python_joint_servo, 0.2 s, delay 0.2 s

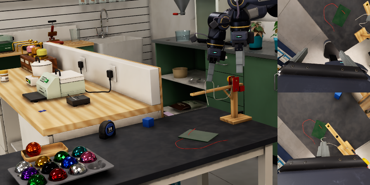R joints -30 53 10 59 -27 70 35, 559 92 222, 18 11 -98, 16 -98 -8, 0. L joints -4 10 2 88 -20 84 8, 429 272 303, 0 0 -100, 0 -100 0, 110. Torso joints 514. Camera 342 1729 575, 29 -93 -23, -96 -28 -7
right.servo_j([-0.527, 0.917, 0.171, 1.036, -0.464, 1.225, 0.614])
right.gripper.move(0.000)
left.servo_j([-0.062, 0.177, 0.028, 1.535, -0.355, 1.469, 0.133])
left.gripper.move(0.110)
torso.move(0.514)

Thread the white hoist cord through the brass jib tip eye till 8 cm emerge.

right.servo_j([-0.551, 0.913, 0.140, 0.966, -0.452, 1.244, 0.726])
